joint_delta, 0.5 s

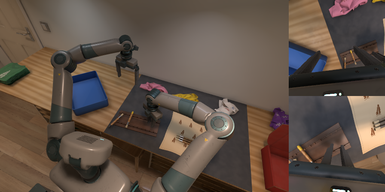R joints 122 18 -107 111 -63 75 -72, 496 -22 963, 0 -1 -100, -40 -92 1, 27. L joints 132 34 -113 82 123 -97 44, 620 242 1127, 0 0 -100, 0 -100 0, 128. Torso joints 572. Base. Camera -1 -242 1820, 59 33 -74, 52 -85 3

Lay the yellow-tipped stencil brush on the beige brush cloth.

R471383557426501520358503 L501500500499501499499500 T499
